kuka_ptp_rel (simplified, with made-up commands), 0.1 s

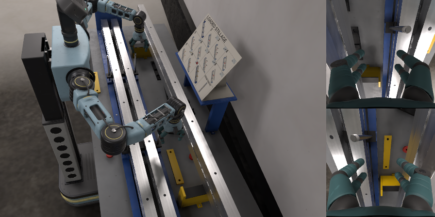R joints 79 76 -83 106 87 -87 30, 443 -363 236, 0 0 -100, 100 1 0, 68, tips 19 -42 131, 19 42 131, -19 42 131, -19 -42 131. L joints 103 77 -110 108 91 -82 31, 435 368 236, 0 0 -100, -100 -1 0, 68, tips 19 42 131, 19 -42 131, -19 -42 131, -19 42 131. Torso joints 740. Base. Camera 136 -1065 1265, 23 64 -74, 96 -25 8

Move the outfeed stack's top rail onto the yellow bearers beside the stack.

R: PTP_REL {A1 1.46, A2 -4.00, A3 -0.04, A4 -5.93, A5 0.17, A6 -1.21, A7 -1.93}
R: GRIP(68.3)
L: PTP_REL {A1 0.02, A2 -4.05, A3 0.35, A4 -5.91, A5 1.60, A6 -0.43, A7 -2.07}
L: GRIP(67.6)
